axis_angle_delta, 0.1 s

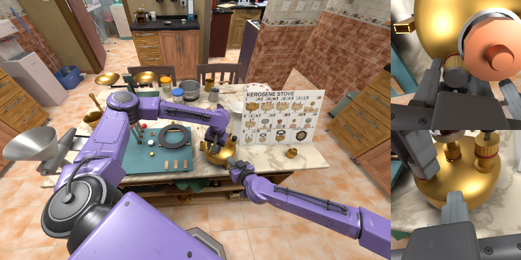R 489 72 94, 56 67 -48, 77 -64 1, 0. L 500 162 108, 0 0 -100, 12 -99 0, 40. Base. Head 31 49. Camera 115 39 702, 56 34 -75, 51 -86 0

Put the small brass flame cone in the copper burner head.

right position: 0.1 -0.1 0.5; rotation: -0.75 0.65 -0.10 4.8
left position: 0.0 0.0 0.8; rotation: -0.06 -0.02 -1.00 1.7; gripper: 4.6
base: 0.0 0.0 0.0
head: -0.1 0.0
